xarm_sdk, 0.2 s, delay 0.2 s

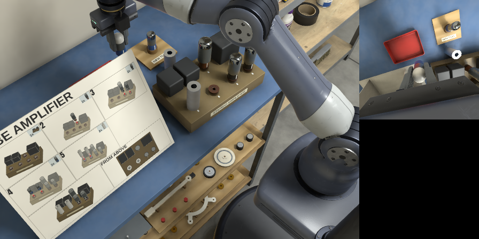R 661 175 197, 2 0 -100, -7 -100 0, 28. Base. Camera 22 586 910, 40 -40 -82, -71 -70 0
arm.set_servo_cartesian([661.2, 174.8, 197.3, 179.9, -1.2, -3.9])
arm.set_gripper_position(214)
base.move(0.0, 0.0, 0.0)

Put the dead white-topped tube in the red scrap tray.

arm.set_servo_cartesian([696.6, 188.8, 108.9, 180.2, -1.6, -3.7])
arm.set_gripper_position(112)
